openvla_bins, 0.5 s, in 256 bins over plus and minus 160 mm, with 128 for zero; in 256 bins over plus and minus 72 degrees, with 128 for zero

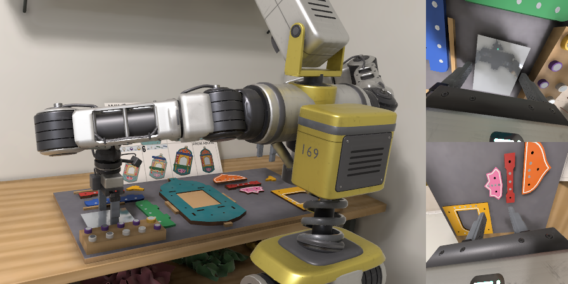R 180 47 1381, -7 97 24, -60 -24 76, 49. L -280 192 1087, -6 97 25, 50 24 -83, 104. Base. Camera 509, 7 -97 -25

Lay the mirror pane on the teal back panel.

128 128 128 128 128 128 114 128 129 127 128 128 128 205 128 128 128
